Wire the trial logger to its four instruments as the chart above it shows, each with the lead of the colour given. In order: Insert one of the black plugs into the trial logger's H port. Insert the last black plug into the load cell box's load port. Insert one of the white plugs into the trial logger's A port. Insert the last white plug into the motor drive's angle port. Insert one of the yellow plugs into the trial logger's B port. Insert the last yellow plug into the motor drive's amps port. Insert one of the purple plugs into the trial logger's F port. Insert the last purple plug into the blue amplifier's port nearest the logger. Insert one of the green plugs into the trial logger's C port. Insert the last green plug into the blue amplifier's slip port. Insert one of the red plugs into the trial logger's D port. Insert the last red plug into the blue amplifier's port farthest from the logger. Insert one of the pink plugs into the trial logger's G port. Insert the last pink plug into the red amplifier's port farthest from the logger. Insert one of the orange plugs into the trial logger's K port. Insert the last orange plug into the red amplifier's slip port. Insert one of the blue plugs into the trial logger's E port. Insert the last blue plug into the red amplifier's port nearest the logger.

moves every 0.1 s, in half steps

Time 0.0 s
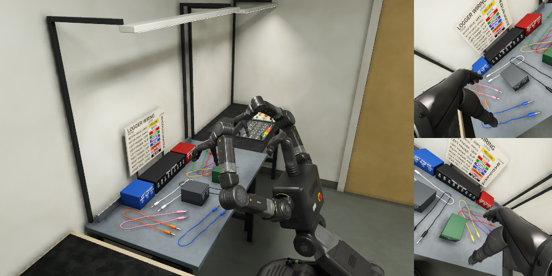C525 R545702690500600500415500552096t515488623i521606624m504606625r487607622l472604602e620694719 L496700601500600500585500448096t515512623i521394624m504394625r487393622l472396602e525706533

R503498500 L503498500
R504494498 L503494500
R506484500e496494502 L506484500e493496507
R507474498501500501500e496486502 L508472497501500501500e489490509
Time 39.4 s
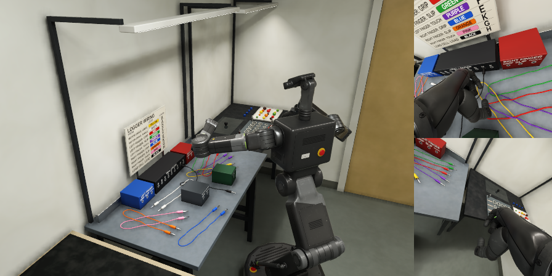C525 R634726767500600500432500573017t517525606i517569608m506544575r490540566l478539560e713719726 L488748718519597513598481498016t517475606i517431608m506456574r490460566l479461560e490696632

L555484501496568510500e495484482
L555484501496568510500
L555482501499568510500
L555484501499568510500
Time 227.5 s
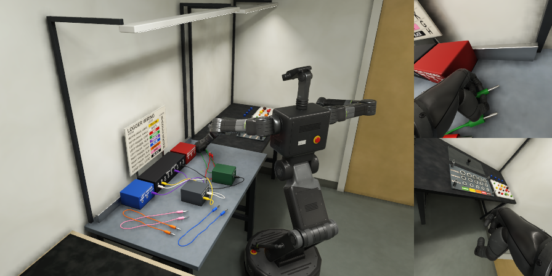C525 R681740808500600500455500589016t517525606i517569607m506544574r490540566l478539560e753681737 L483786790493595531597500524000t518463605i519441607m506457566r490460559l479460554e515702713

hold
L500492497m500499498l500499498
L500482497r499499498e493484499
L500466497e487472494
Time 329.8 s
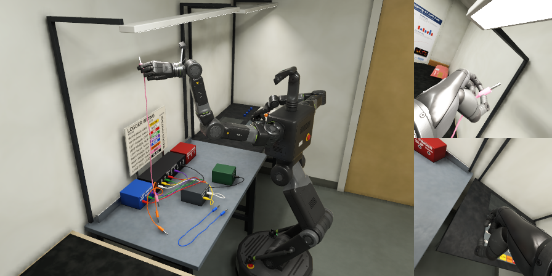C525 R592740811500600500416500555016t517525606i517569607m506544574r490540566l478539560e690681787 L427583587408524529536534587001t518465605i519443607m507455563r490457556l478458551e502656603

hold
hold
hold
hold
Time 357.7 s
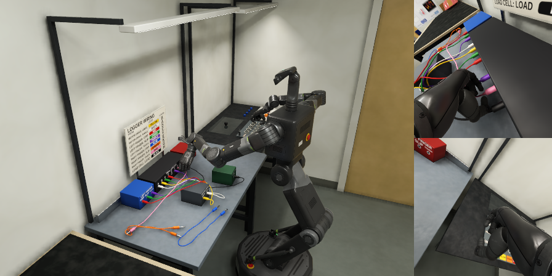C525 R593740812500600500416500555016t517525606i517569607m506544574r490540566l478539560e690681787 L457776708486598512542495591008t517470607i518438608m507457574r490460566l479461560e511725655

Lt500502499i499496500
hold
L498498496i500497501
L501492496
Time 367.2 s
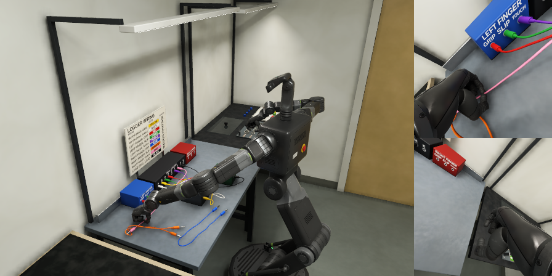C525 R579740778500600500417500556016t517525606i517569607m506544574r490540566l478539560e676681752 L413785590500600500585500448000t518462608i519448609m507457574r490460566l478461559e495699551

Lt502482487i503517487m500500497r500500497l501500497
Lt504475482i506521482
Lm500500497r500500497l501500497
Lt503477483i505521483m500500497r500500497l501500498
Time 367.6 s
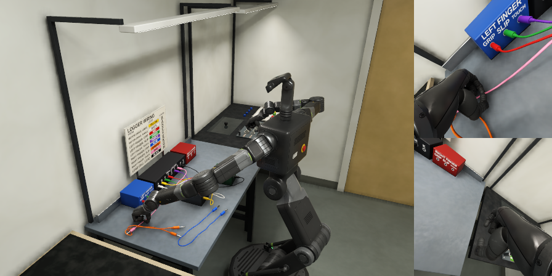C525 R578740778500600500417500556016t517525606i517569607m506544574r490540566l478539560e676681752 L413786590500600500585500448000t518460606i519449607m507457571r490460563l479461556e495699551

Lm500500497l501500498
Lt503478484m500500497r500500497l500500498
Lm500500497l500500498
Lm500500497r500499497l500500498
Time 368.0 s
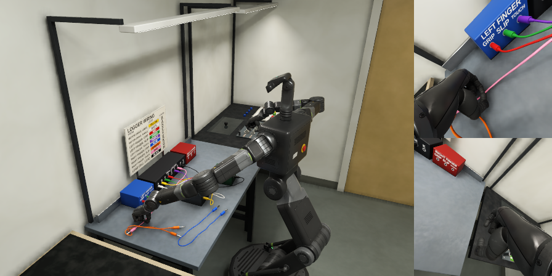C525 R579740778500600500417500556016t517525606i517569607m506544574r490540566l478539560e676681752 L413786590500600500585500447000t519459606i519450607m507456568r490460560l479461554e495699551

Lt502478483m500500497l500499498
Lm500500497
L503502503m500499498r499499499
L508500510r499499499l500499499
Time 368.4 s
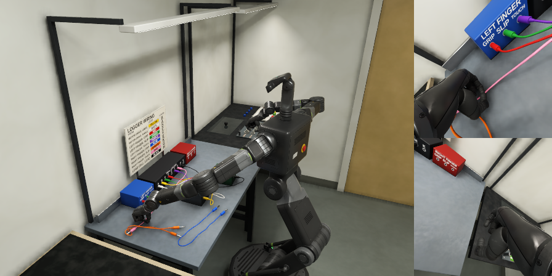C525 R579740778500600500417500556016t517525606i517569607m506544574r490540566l478539560e676681752 L413786590500600500585500447000t519459606i519450607m507456564r490459558l479460552e495699551

L518500519
L527498527m500499499r500499499l500499499
L534496534500502500500
L539492538r500498499
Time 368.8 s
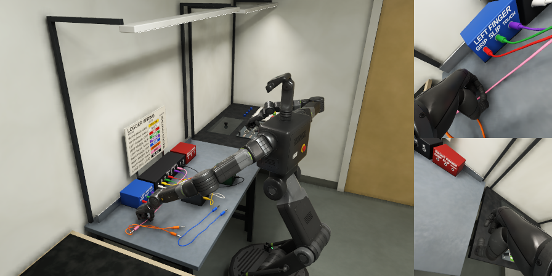C525 R578740778500600500417500556016t517525606i517569607m506544574r490540566l478539560e676681752 L417786594500600500585500447000t519459606i519450607m507455563r490458557l478459551e495697549

L540482536500504500500i505521483
L543468533500506500500
L548450527500510500500
L551436524500514500500t502477482
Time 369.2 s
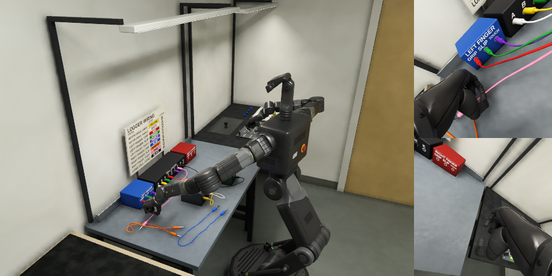C525 R578740778500600500417500556016t517525606i517569607m506544574r490540566l478539560e676681752 L426780601500600500583500444000t519459606i519450607m507455562r490457556l478459551e498692545

L554426521500518500500
L555422520500518497500
L555418520500520497500i505521482
L553420518501520499500
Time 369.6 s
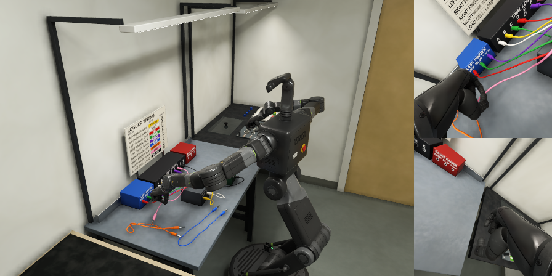C525 R579740778500600500417500556016t517525606i517569607m506544574r490540566l478539560e676681752 L437764605500600500575500434000t519459606i519450607m507455562r490457556l478459551e504683538

L548426516501518499500
L542438513499514499500
L530456511499510499500
L519472509501506499500
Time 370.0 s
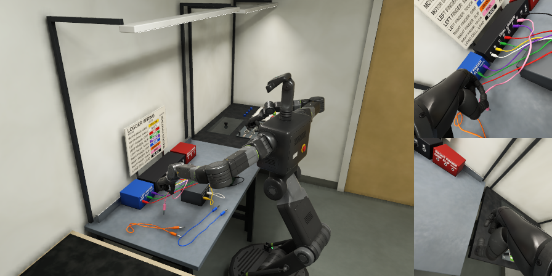C525 R579739778500600500417500556016t517525606i517569607m506544574r490540566l478539560e676681752 L446752608499600499568500426000t519459606i519450607m507455562r490457556l478459551e509678534

L507486504501504499500
hold
hold
hold
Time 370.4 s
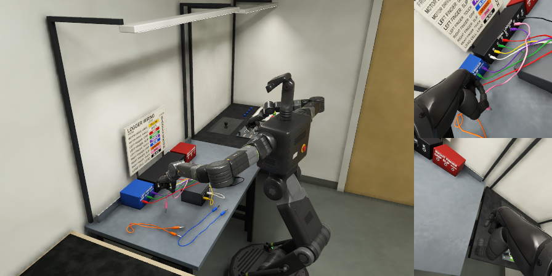C525 R579740778500600500417500556016t517525606i517569607m506544574r490540566l478539560e676681752 L447750608500600500566500425000t519459606i519450607m507455562r490457556l478459551e509677533

hold
hold
hold
hold
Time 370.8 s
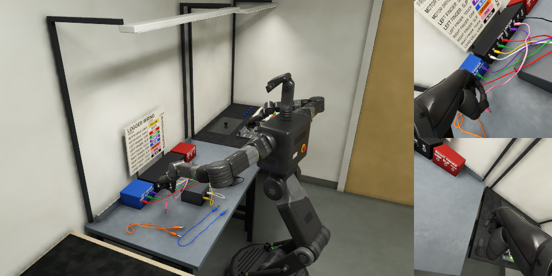C525 R579740778500600500417500556016t517525606i517569607m506544574r490540566l478539560e676681752 L447750608500600500566500425000t519459606i519450607m507455562r490457556l478459551e509677533

hold
hold
hold
hold
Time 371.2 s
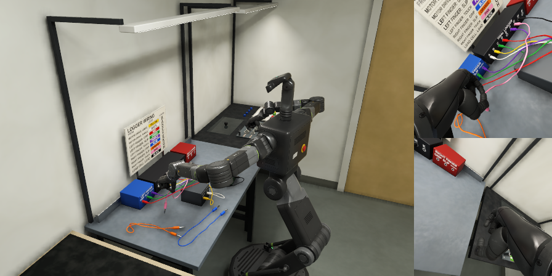C525 R579740778500600500417500556016t517525606i517569607m506544574r490540566l478539560e676681752 L447750608500600500566500425000t519459606i519450607m507455562r490457556l478459551e509677533

hold
hold
hold
hold
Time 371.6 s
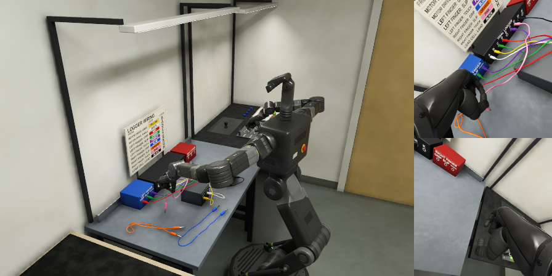C525 R579740778500600500417500556016t517525606i517569608m506544574r490540566l478539560e676681752 L447750608500600500566500425000t519459606i519450607m507455562r490457556l478459551e509677533

hold
hold
hold
L500498503
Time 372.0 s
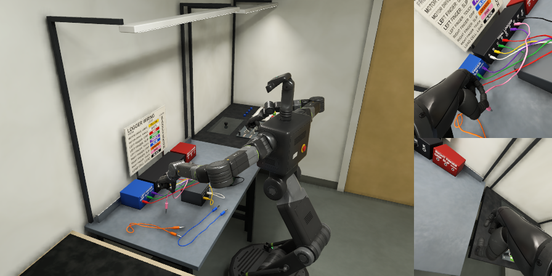C525 R579740778500600500417500556016t517525606i517569607m506544574r490540566l478539560e676681752 L447750608500600500566500425000t519459606i519450607m507455562r490457556l478459551e509677533

L505492510
L512486519500502500500
L523476534500506500500
L532466548500508500500
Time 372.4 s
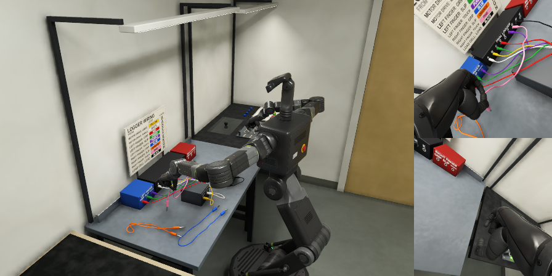C525 R579739778500600500417500556016t517525606i517569607m506544574r490540566l478539560e676681752 L450748612500600500565500424000t519459606i519450607m507455562r490457556l478459551e509677533

L541456562500512500500
L549450568500512500500
L551446572500512500500
L552446574500514500500
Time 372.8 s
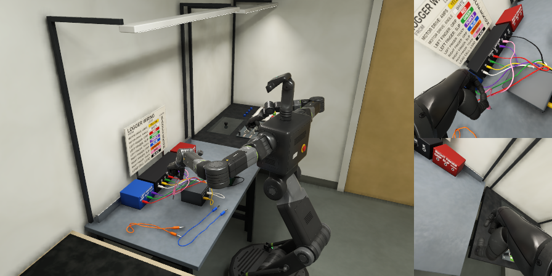C525 R579740778500600500417500556016t517525606i517569607m506544574r490540566l478539560e676681752 L459738625500600500559500419000t519459606i519450607m507455562r490457556l478459551e506679535

L553446575500514500500
L553448575500514497500
Re499500501 L552448574500512497500e457516545
L552448574500512500500e454510551
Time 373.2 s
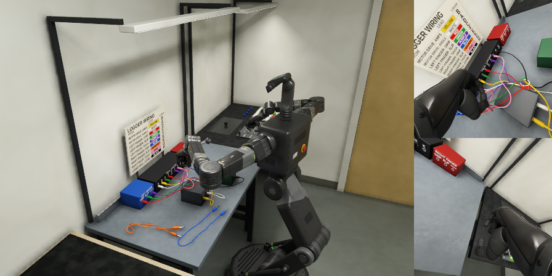C525 R579740778500600500417500556016t517525606i517569607m506544574r490540566l478539560e676681752 L470728640500600500551500414000t519459606i519450607m507455562r490457556l478459551e499683543

L549452577500514500500
L549460580501514499500
L547470588501512499500
L543484593500512500500
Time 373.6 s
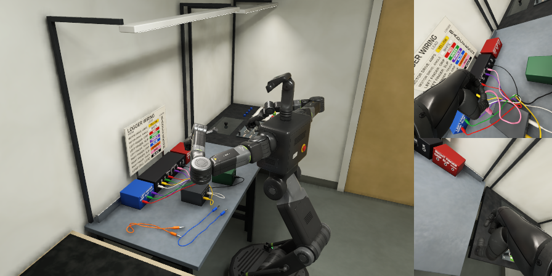C525 R579740778500600500417500556016t517525606i517569607m506544574r490540566l478539560e676681752 L480719656500600500543500410000t519459606i519450607m507455562r490457556l478459551e488686557

L541496601500512500500
L539504603500512500500
L538510604500512500500e469512612
L538510604500514500500
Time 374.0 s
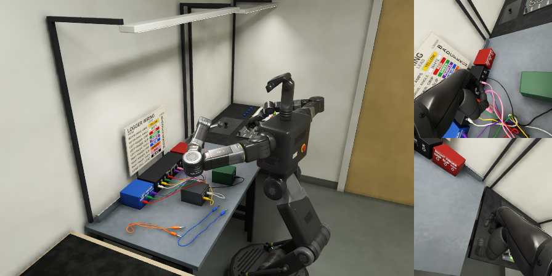C525 R578740778500600500417500556016t517525606i517569607m506544574r490540566l478539560e676681752 L487719675500600500536500407000t519459606i519450607m507455562r490457556l478459551e480690580

L538508607501514501500
L539510606503512500500
L538510604503512500500
L537510603501512501500
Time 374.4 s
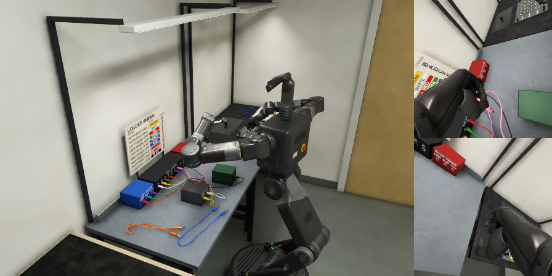C525 R579740778500600500417500556016t517525606i517569607m506544574r490540566l478539560e676680752 L496722700500600500526500403000t519459606i519450607m507455562r490457556l478459551e478692603

L537512603501512501500
L538514601501512501500e521500599
L535522596503514500500
L531532588503514500500
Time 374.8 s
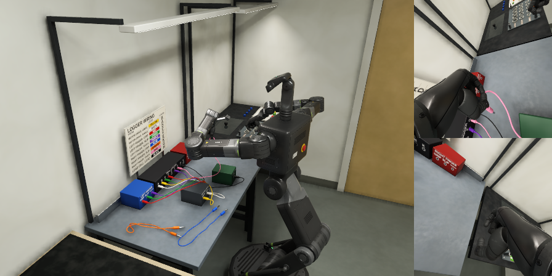C525 R579740778500600500417500556016t517525606i517569607m506544574r490540566l478539560e676681752 L503725719500600499518499402000t519459606i519450607m507455562r490457556l478459551e482693624

L530548581501516499500t502477482
L526558572501518501500
L523566570501518501500
L522570568503518500500
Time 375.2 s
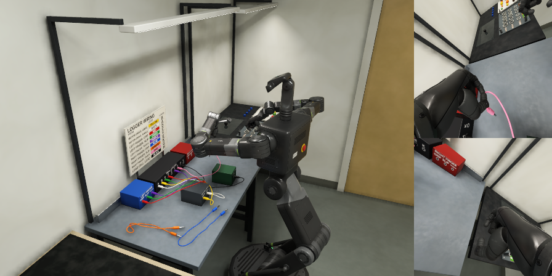C525 R578740778500600500417500556016t517525606i517569607m506544574r490540566l478539560e676681752 L509737737500600499505499400000t519459606i519450607m507455562r490457556l478459551e490698638

L523572567503518500500
L523572564503518500500
L526570555501518501500
L526568543501518501500e545512546
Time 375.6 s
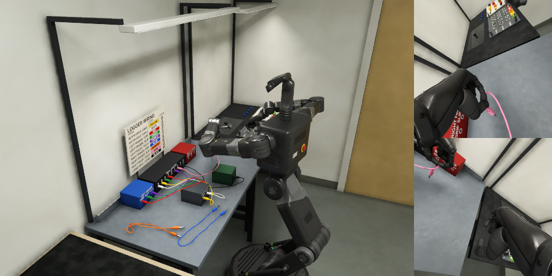C525 R578740778500600500417500556016t517525606i517569607m506544574r490540566l478539560e676681752 L514750750501600499493499400000t519459606i519450607m507455562r490457556l478459551e500704650

L528564525503518500500e533506532
L527558511503516500500
L532556494503516500500
L535552485501516501500
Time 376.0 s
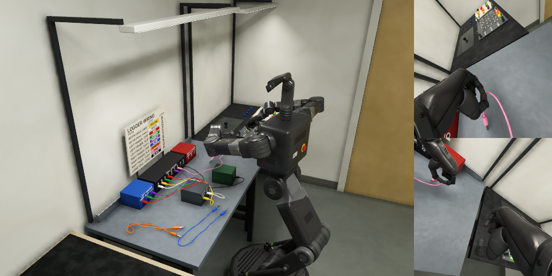C525 R578740778500600500417500556016t517525606i517569607m506544574r490540566l478539560e676681752 L521765755500600500479500402000t519459606i519450607m507455562r490457556l478459551e506708654

L536552481501516501500
L537550482500514500500
L537552482500514500500
L534550483500516500500
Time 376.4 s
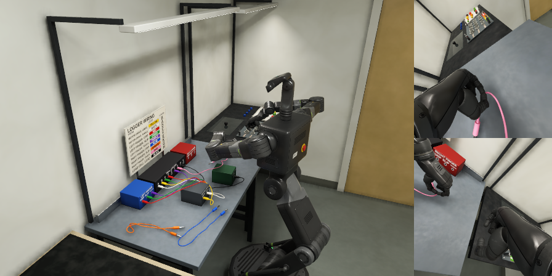C525 R578740778500600500417500556016t517525606i517569607m506544574r490540566l478539560e676681752 L528776752500600500469500405000t519459606i519450607m507455562r490457556l478459551e509714653

L530544484501514499500
L526536486501512499500
L519526488500508500500
L512516492500506500500
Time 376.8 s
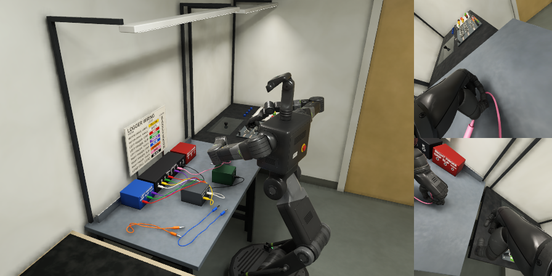C525 R578740778500600500417500556016t517525606i517569607m506544574r490540566l478539560e676681752 L534784749500600500461500408000t519459606i519450607m507455562r490457556l478459551e511719653

L507508495
hold
hold
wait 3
L498496496
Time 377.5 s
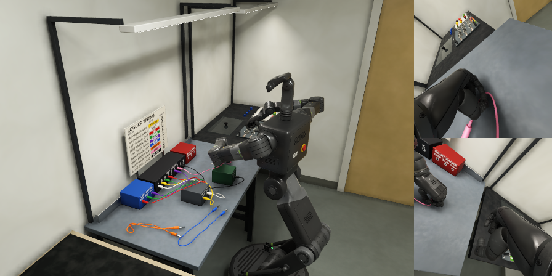C525 R579740778500600500417500556016t517525606i517569607m506544574r490540566l478539560e676681752 L535785749500600500460500408000t519459606i519450607m507455562r490457556l478459551e512720653

L497496494
hold
hold
hold
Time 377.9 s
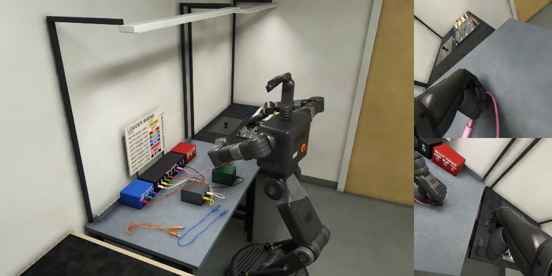C525 R578740778500600500417500556016t517525606i517569607m506544574r490540566l478539560e676681752 L534785749500600500460500408000t519459606i519450607m507455562r490457556l478459551e512720652

Lt502480489i504519489m500500501r500500501l500500501
Lt501499510i498499512m500501505r500501502l500500503
Lt496531519i495463519m499501509r500501505l501502507
Lt496543515i494449514m499501506r500502505l500502504
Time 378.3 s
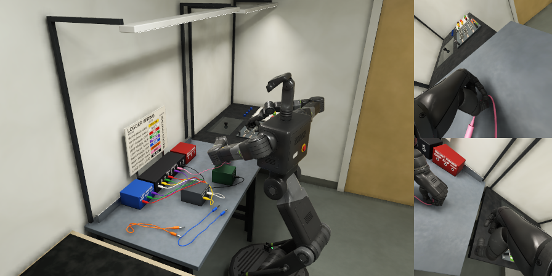C525 R579739778500600500417500556016t517525606i517569607m506544574r490540566l478539560e676681752 L535782749501600502460502408002t518467621i517443622m506456569r490458560l478460555e511719652

Lt496551506i496442505l500501502
Lt498548495i501454493m500500502r500500502l500500502
Lt499548489i502489497m500500504r500500502
Lt500536488i501504502r500500502
